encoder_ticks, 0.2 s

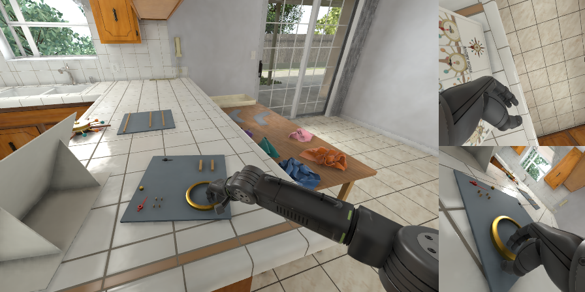R joints 84 -5 -92 74 68 -44 25, 499 242 25, 6 12 -99, 45 88 14, 28, tips 12 19 104, 20 59 105, 5 60 106, -8 34 55, -18 33 50. L joints 40 128 -64 72 110 -59 -156, 163 826 192, 28 85 -44, 16 41 90, 21, tips 10 -18 104, 17 -47 105, 0 -56 107, -8 -34 51, -18 -31 46. Torso joints 700. Base. Head 27 30. Camera 133 45 476, 77 39 -50, 45 -89 0
3005,1990,997,2892,2817,1548,2327,28,12,19,104,20,59,105,5,60,106,-8,34,55,-18,33,50,2502,3503,1316,2872,3304,1379,276,21,10,-18,104,17,-47,105,0,-56,107,-8,-34,51,-18,-31,46,700,0,0,2048,2354,2386

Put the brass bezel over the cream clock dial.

3002,1990,995,2892,2813,1550,2330,28,12,18,104,20,60,106,5,60,106,-8,34,55,-18,33,50,2502,3503,1316,2872,3304,1379,276,21,10,-18,104,17,-47,105,0,-56,107,-8,-34,52,-17,-32,46,700,0,0,2048,2354,2386
